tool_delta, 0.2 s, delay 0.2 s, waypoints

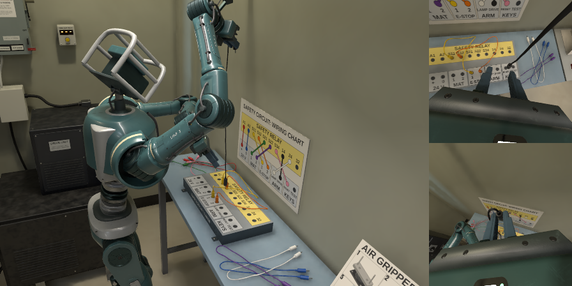R 69 178 1184, 51 53 67, 80 -2 -59, 13. L 24 630 1203, 58 82 4, 6 0 -100, 36. Base. Camera 1774, 1 42 91, 100 -3 0

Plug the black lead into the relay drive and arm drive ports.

R500499500499500499488 L500500500 B500500500
